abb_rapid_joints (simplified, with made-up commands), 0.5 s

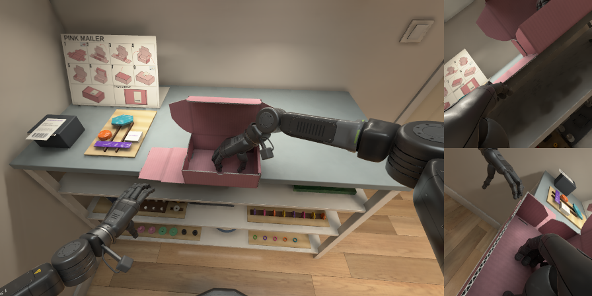R joints 84 24 -102 76 116 -47 -49, 494 -10 877, -2 0 -100, 4 100 0, 50, tips 16 18 124, 21 84 125, 4 83 124, -12 88 122, -27 89 109. L joints -23 57 -19 122 -28 -22 74, 366 265 801, 47 -14 -87, -84 23 -49, 96, tips 15 26 115, 21 -121 114, 4 -123 113, -13 -125 110, -29 -120 89. Torso joints 316. Base. Head 2 45. Camera 80 6 1408, 69 2 -72, 4 -100 0
T_ROB_R: MoveAbsJ [84.0,23.8,-101.5,75.9,116.2,-47.1,-49.2], v10, fine, tool0;
T_ROB_R: g_MoveTo 50.4;
T_ROB_R: Set_thumb [15.9,18.0,123.9];
T_ROB_R: Set_index [21.0,83.8,125.0];
T_ROB_R: Set_middle [4.0,82.8,124.3];
T_ROB_R: Set_ring [-12.2,87.7,121.6];
T_ROB_R: Set_little [-27.4,89.4,109.2];
T_ROB_L: MoveAbsJ [-22.8,56.7,-18.7,121.6,-27.7,-22.3,73.8], v10, fine, tool0;
T_ROB_L: g_MoveTo 96.0;
T_ROB_L: Set_thumb [14.9,25.6,115.2];
T_ROB_L: Set_index [21.0,-120.6,114.0];
T_ROB_L: Set_middle [4.4,-123.3,113.0];
T_ROB_L: Set_ring [-12.7,-125.2,109.7];
T_ROB_L: Set_little [-29.3,-120.4,88.8];
Set_torso [316.2];
Set_base [0.0,0.0,0.0];
Set_head [2.1,45.0];

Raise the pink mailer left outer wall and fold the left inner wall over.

T_ROB_R: MoveAbsJ [82.3,23.8,-101.8,75.1,116.2,-46.7,-50.6], v30, fine, tool0;
T_ROB_R: g_MoveTo 64.1;
T_ROB_R: Set_thumb [15.0,7.9,124.8];
T_ROB_R: Set_index [21.1,86.0,125.4];
T_ROB_R: Set_middle [4.1,86.9,125.4];
T_ROB_R: Set_ring [-12.0,87.7,121.5];
T_ROB_R: Set_little [-27.4,89.2,109.4];
T_ROB_L: MoveAbsJ [-8.3,63.5,-27.7,121.3,-16.4,-25.6,71.5], v150, fine, tool0;
T_ROB_L: g_MoveTo 95.4;
T_ROB_L: Set_thumb [15.1,23.0,116.3];
T_ROB_L: Set_index [21.0,-117.3,116.1];
T_ROB_L: Set_middle [4.0,-122.1,114.5];
T_ROB_L: Set_ring [-12.7,-122.2,111.7];
T_ROB_L: Set_little [-28.2,-117.3,91.9];
Set_base [-0.2,0.0,0.0];
Set_head [1.9,44.9];
